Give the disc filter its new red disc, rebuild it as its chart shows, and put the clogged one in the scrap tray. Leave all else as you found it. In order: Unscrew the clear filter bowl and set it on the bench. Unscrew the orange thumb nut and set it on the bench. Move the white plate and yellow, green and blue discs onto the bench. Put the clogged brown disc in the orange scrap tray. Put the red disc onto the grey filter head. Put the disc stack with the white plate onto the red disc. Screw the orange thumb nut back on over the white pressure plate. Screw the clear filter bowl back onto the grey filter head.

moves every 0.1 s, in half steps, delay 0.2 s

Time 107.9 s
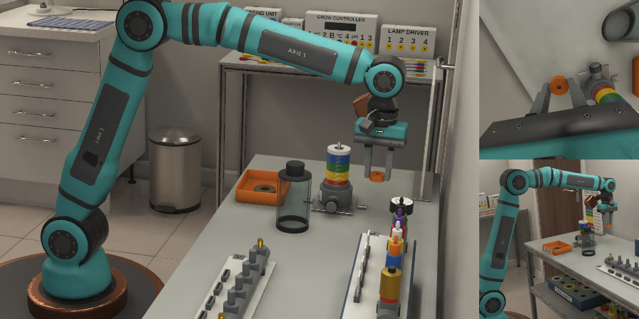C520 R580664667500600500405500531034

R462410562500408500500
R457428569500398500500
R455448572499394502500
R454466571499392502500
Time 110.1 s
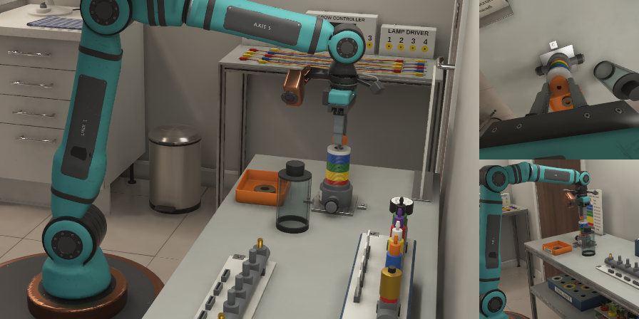C520 R562656697500600500469500405034

hold
R498502499500546500500
R498502499500592500500
R498502499500626500500
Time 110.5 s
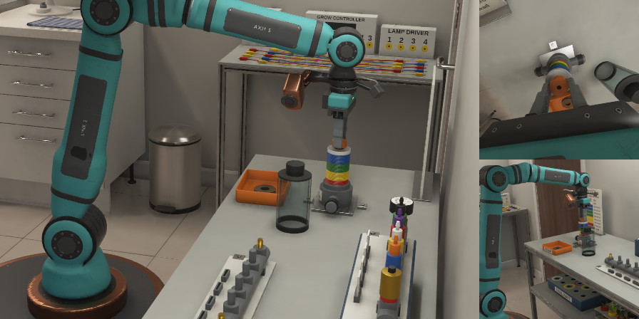C520 R562658697500600500469500405034

R498502499500632500500
R498502499500634500500
R498502499500634500500
R498502499501634498500
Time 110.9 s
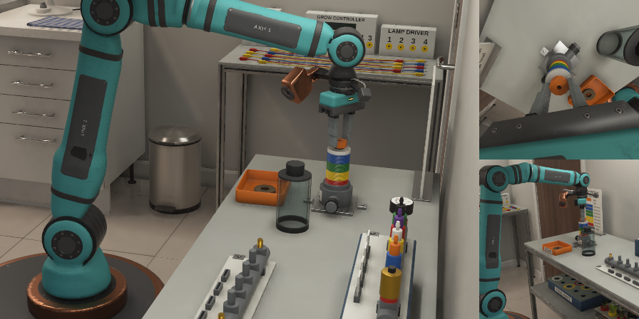C520 R562658697500600500418500443034

R498502499501634498500
R498502499501634498500
R498502499500634500500
R498502499500634500500
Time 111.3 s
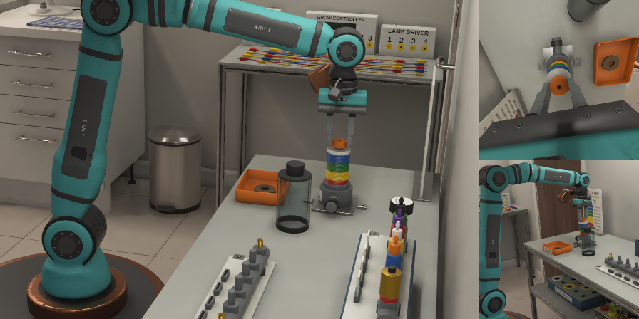C520 R562658697500600500403500523034

R498502499501634498500
R498502499501634498500
R498502499500634500500
R498502499500634500500
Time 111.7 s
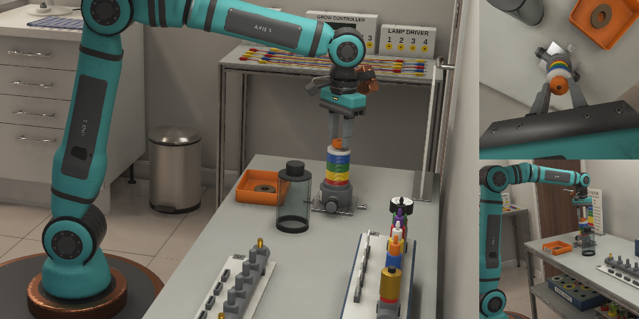C520 R562658697500600500451500587034

R498502499500634500500
R498502499500634500500
R498502499500634500500
R498502499500634500500
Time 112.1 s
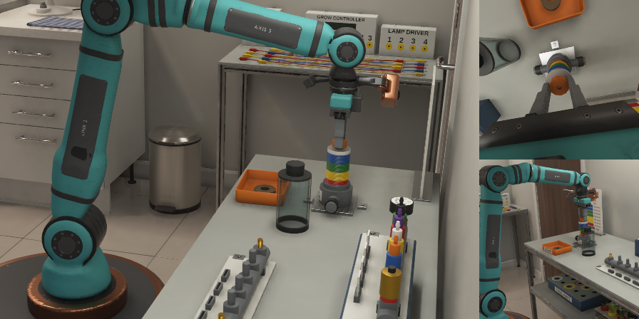C520 R562658697500600500532500595034

R498502499500634500500
R498502499500636500500
R498502499500636500500
R498502499500634500500
